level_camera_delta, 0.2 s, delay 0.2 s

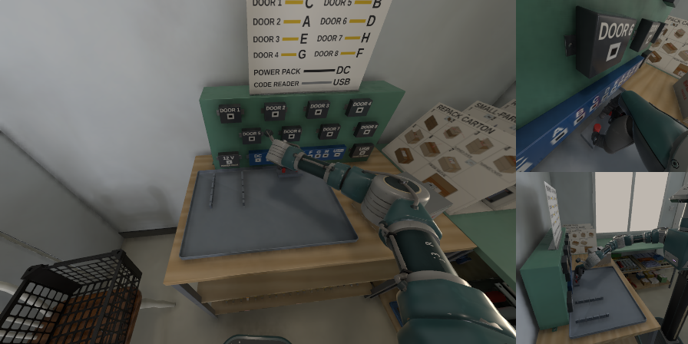R 120 520 585, -18 92 35, 88 0 47, 17, tips 15 25 124, 15 69 125, 7 44 74, -10 41 66, -22 39 60. Base. Camera 581, 0 69 72, 100 0 0

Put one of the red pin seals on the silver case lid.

R500525501500500500493t500504500i500493500m499500500r500500500l500500500 B500500500
